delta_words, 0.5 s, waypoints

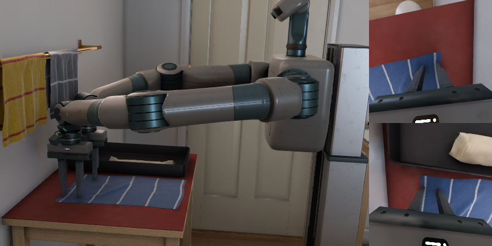R -321 526 1375, 0 100 0, 99 0 -11, 38. L -339 525 1223, 0 100 0, -99 0 11, 38. Base. Camera 539, 1 23 97, 100 -3 0

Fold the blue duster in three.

R down 3 tipaway 0 open 1 L down 5 B500500500
